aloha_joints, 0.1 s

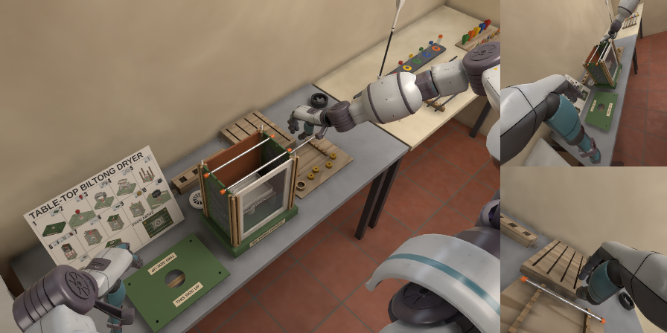R joints 85 51 -115 87 9 -32 97, 789 -338 88, 26 0 -97, 97 1 26, 16, tips 21 40 154, 30 76 154, 5 77 155. L joints 55 104 -52 115 121 -53 -41, 458 519 427, 0 0 -100, -71 71 0, 119, tips 22 14 152, 30 -130 154, 6 -130 154. Torso joints 563. Base. Camera 11 572 1241, 50 -43 -75, -65 -76 0
[0.967, 1.824, -0.900, 2.002, 2.115, -0.919, -0.715, 1.00, 0.022, 0.014, 0.152, 0.030, -0.130, 0.154, 0.006, -0.130, 0.154, 1.484, 0.892, -2.001, 1.517, 0.163, -0.559, 1.690, 0.14, 0.021, 0.040, 0.154, 0.030, 0.076, 0.154, 0.005, 0.077, 0.155, 0.563, 0.000, 0.000, 0.000]

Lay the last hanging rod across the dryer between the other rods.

[0.966, 1.824, -0.902, 2.002, 2.116, -0.918, -0.716, 1.00, 0.022, 0.014, 0.152, 0.030, -0.130, 0.154, 0.006, -0.130, 0.154, 1.416, 0.870, -1.966, 1.472, 0.093, -0.553, 1.737, 0.14, 0.021, 0.040, 0.154, 0.030, 0.076, 0.154, 0.005, 0.076, 0.154, 0.563, 0.000, 0.000, 0.000]
